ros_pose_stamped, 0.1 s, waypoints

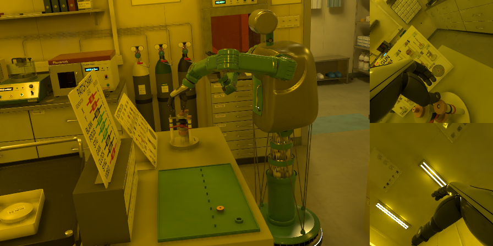R 377 -251 347, 93 0 36, -36 0 93, 96, tips 15 -12 123, 21 106 124, 4 106 125. L 557 76 172, 0 0 -100, -100 8 0, 27, tips 14 -29 123, 24 -72 125, 6 -72 125. Base. Camera 594 1918 702, -3 -95 -31, -100 6 -8
right_pose: {position: {x: 0.3772, y: -0.2510, z: 0.3473}, orientation: {x: 0.399, y: 0.399, z: 0.584, w: 0.584}}
right_gripper: {position: 0.0960}
right_thumb: {thumb_x: 0.0150, thumb_y: -0.0121, thumb_z: 0.1231}
right_index: {index_x: 0.0212, index_y: 0.1057, index_z: 0.1242}
right_middle: {middle_x: 0.0040, middle_y: 0.1064, middle_z: 0.1253}
left_pose: {position: {x: 0.5575, y: 0.0758, z: 0.1719}, orientation: {x: 0.677, y: -0.736, z: -0.001, w: 0.002}}
left_gripper: {position: 0.0274}
left_thumb: {thumb_x: 0.0139, thumb_y: -0.0293, thumb_z: 0.1234}
left_index: {index_x: 0.0236, index_y: -0.0717, index_z: 0.1253}
left_middle: {middle_x: 0.0064, middle_y: -0.0717, middle_z: 0.1249}
base: {forward: 0.0000, left: 0.0000, turn_left: 0.000}

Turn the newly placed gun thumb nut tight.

right_pose: {position: {x: 0.3760, y: -0.2511, z: 0.3472}, orientation: {x: 0.399, y: 0.398, z: 0.584, w: 0.585}}
right_thumb: {thumb_x: 0.0150, thumb_y: -0.0120, thumb_z: 0.1231}
right_index: {index_x: 0.0212, index_y: 0.1056, index_z: 0.1243}
right_middle: {middle_x: 0.0040, middle_y: 0.1063, middle_z: 0.1253}
left_pose: {position: {x: 0.5440, y: 0.0688, z: 0.1709}, orientation: {x: 0.677, y: -0.736, z: 0.001, w: -0.001}}
left_gripper: {position: 0.0340}
left_thumb: {thumb_x: 0.0179, thumb_y: -0.0224, thumb_z: 0.1244}
left_index: {index_x: 0.0236, index_y: -0.0708, index_z: 0.1253}
left_middle: {middle_x: 0.0063, middle_y: -0.0718, middle_z: 0.1248}
base: {forward: -0.0006, left: -0.0003, turn_left: 0.000}
